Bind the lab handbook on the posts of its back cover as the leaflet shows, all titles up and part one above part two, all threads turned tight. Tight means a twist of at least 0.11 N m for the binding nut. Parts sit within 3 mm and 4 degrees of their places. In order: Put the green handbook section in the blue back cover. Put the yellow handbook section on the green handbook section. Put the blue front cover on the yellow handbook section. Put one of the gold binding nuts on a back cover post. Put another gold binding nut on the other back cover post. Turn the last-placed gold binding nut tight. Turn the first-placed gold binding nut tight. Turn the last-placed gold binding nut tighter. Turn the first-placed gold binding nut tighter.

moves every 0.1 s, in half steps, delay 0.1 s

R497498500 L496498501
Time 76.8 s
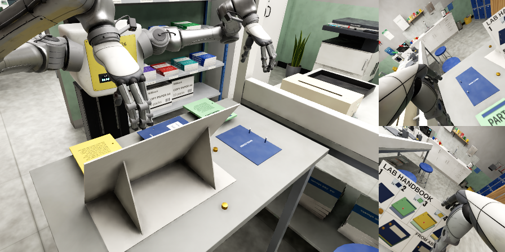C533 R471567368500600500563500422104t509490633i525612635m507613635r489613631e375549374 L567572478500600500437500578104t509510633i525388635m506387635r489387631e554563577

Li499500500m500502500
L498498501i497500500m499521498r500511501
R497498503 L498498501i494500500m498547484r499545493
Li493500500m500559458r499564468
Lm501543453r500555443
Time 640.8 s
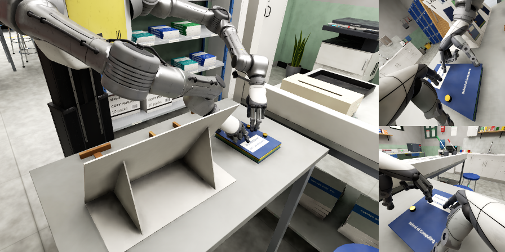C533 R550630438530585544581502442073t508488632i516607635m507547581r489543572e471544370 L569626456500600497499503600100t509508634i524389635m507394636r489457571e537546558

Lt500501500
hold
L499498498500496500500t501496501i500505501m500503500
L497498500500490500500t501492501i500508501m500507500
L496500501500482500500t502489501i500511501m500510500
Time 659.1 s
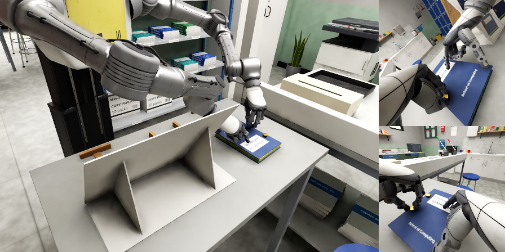C533 R550630438530585544581502442074t508488632i517607635m507547581r489543572e471544370 L569628456501600497478503597007t516464634i525442635m507440635r490455565e534551560

Lt497496498i500501499
Lt499499500i500501500m500500501
Lt500501501m500499501r500500499
Li499500500m500498501
Lt500502500m500497500
Li499499499
Lt500503500i500498500m500497500
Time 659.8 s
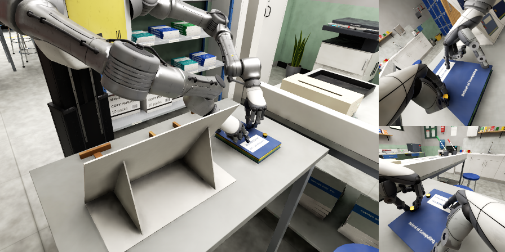C533 R550630438530585544581502442074t508488632i516607635m507547581r489543572e471544370 L569629456501600497478503597010t516466634i525439635m507439635r489456566e534551560

Lt499507500i500492500m500493500r500500501
Lt499507500i500488500m500490500r500501503
Lt499504500i500487499r500501504
Lt500501500i500494500r500501504
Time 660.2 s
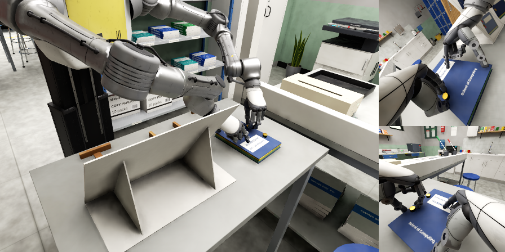C533 R550630438530585544581502442074t508487632i516607635m507547581r489543572e471544370 L570629457501600497478503597028t515472634i525428635m507429635r489456568e534551560

Lt500498500i501500500
hold
L497502497t500499500r500500501
L495504497
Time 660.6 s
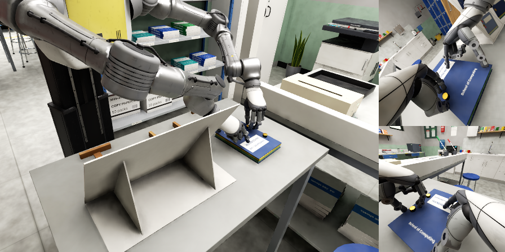C533 R550630438530585544581502442074t508488632i516607635m507547581r489543572e471544370 L569629457501600497478503597027t515471634i526428635m507428635r489457571e534551560

Ri496490502 L495504497
hold
L499500498500500503500
hold
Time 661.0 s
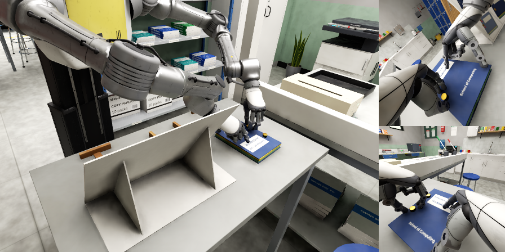C533 R550630438530585544581502442073t509488632i516607636m507547581r489543572e471544370 L569630456501600497478503597027t515471634i526428635m507428635r489457571e534552560

L499500498500502500500
Ri496491501 L499500498
hold
Ri496492501
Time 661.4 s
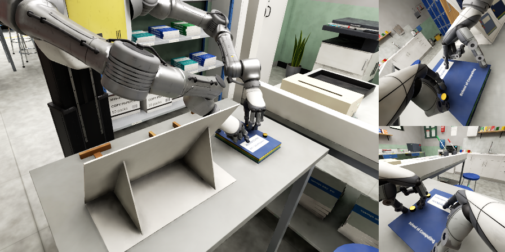C533 R550630438530585544581502442073t508488632i516607636m507547581r489543572e471544370 L569630456500600497479503598027t515471634i526428635m507428635r489457571e534551560

L499500498500504500500
L499500498500508500500
L502498499500512500500
L502498499500514500500
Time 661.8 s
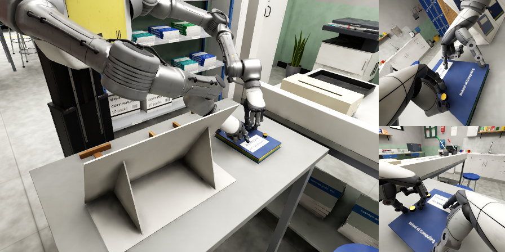C533 R550630438530585544581502442073t509488632i517607636m507547581r489543572e471544370 L569630456500600497483503599027t515471634i526428635m507428635r489457571e535549559

L500498500500512500500
L499498498500510500500
L499500498500508500500
hold
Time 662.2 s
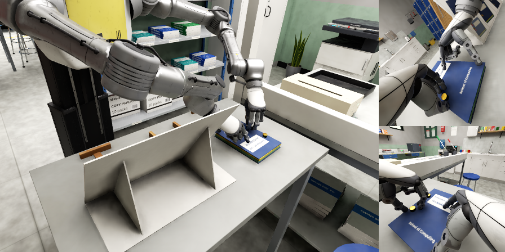C533 R550630438530585544581502442073t509488632i517607636m507547581r489543572e471544370 L569630456500600497490503600027t515471634i526428635m507428635r489457571e536547558

Ri496491501
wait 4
Ri496490501
hold
hold
Ri496490502
hold
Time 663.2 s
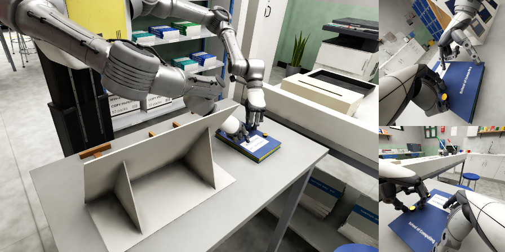C533 R550630438530585544581502442074t508488632i517608635m507547581r489543572e471544370 L569629456500600497492503600027t515471634i526428635m507428635r489457571e537547557

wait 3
Ri496491501
hold
Ri496492501
hold
hold
Ri496491501
hold
hold
L497502500500484500500
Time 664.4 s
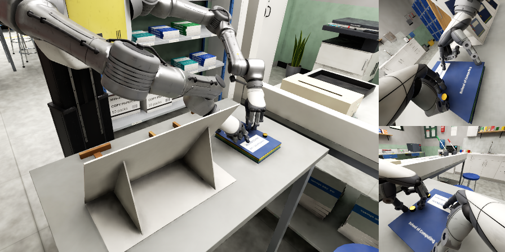C533 R550630438530585544581502442073t509488632i517607635m507547581r489543572e471544370 L569629456500600497492503600027t515471634i526428635m507428635r489457571e537547557

Ri496490501 L497502500501466502500
L494504500501442502500
L496502498500424500500t500499500m500501500
L499500498500414497500t501496500i500503500m500504500
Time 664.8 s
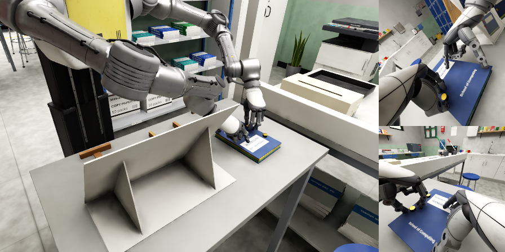C533 R550630438530585544581502442074t508488632i517608635m507547581r489543572e471544370 L568630456500600498463502593027t515471634i526428635m507428635r489457571e530558561

Ri496490502 L500500497500416497500
L500500497500444497500t501496500i500503500m500504500
Lt501496500i500503500m500504500
Li500503500m500504500
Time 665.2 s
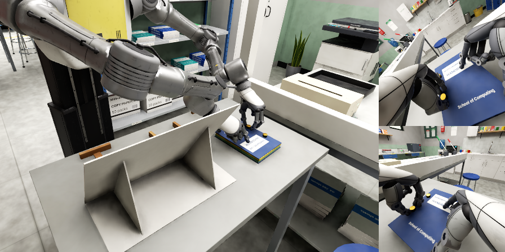C533 R550630438530585544581502442073t509488632i517607636m507547581r489543572e471544370 L568630456501600498426502567020t516467634i526431635m507432635r489457571e524572559

Lt500501500i500503500m500504500
Li500504500m500504500
Ri496491501 Lm499500500
Li500504500m500499500
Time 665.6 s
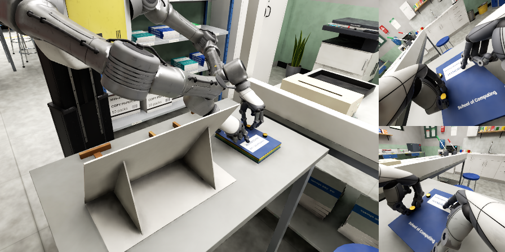C533 R550630438530585544581502442073t509488632i517607636m507547581r489543572e471544370 L569630456502600498425503566015t516467634i526434635m507436635r489457571e523572559

Li500504500
hold
Li499504500
Li499504500
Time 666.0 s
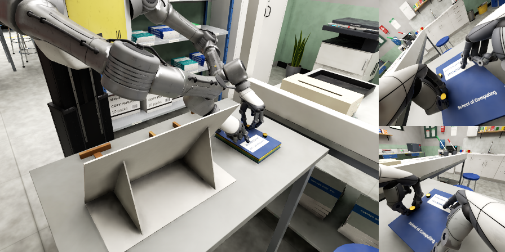C533 R550630438530585544581502442073t509488632i517607636m507547581r489543572e471544370 L569630456502600498425502566014t516467634i526439635m507435635r489457571e523572559

L500500500500508500500i500501500
L499500498500540500500t501490497i499503498m499505498r500500499
Ri496490501 L498502501500572500500t502483495i498506497m499508497r500500497
L501502502500588500500t502478492i498509496m499511495
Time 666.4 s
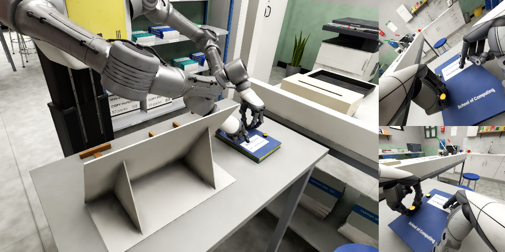C533 R550630438530585544581502442073t509488632i517607636m507547581r489543572e471544370 L568630456502600498433502574012t516466634i526441635m507435635r489457571e525569560

L503500500498588501500t502476491i498511496m500512494r500500497
L506498500498560501500t502474490i498511495m500514493r500500497
R494524500 L508498501497526500500t502473489m499515492r500500497
Lt502473488i498506497m499516492r500500497
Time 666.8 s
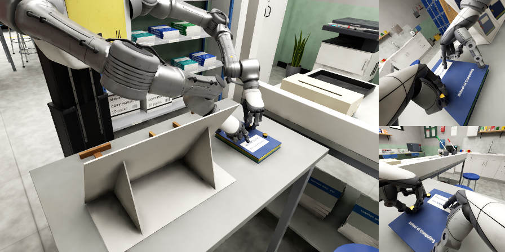C533 R550630438530585544581502442073t509488632i517608635m507547581r489543572e471544370 L568630456500600498482502598005t517462633i525446633m507436635r489457567e535549559

L507498499t502474489i499504499r500499497
Lt501475489r500499497
Lt501475489i499505498m499517491r500499497
Lt501475489
